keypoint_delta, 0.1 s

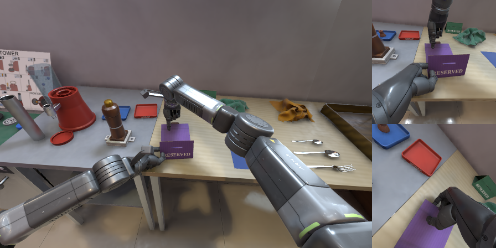R -56 475 542, 3 95 -30, -10 30 95, 17, tips 15 25 125, 15 69 125, 7 44 74, -10 40 66, -21 39 60. L -56 496 338, 64 76 10, 22 -6 -97, 0, tips 32 -77 95, 29 -110 121, 5 -40 64, -10 -37 58, -21 -38 54. Base. Camera 1280, 3 65 76, 100 -5 0

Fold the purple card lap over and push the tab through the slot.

R503477484500504509501500500t500500500i499500500m499500500l500500500 L500508501499499496499501495t500499499i495503501m500500500r500500500l500500500 B500500500
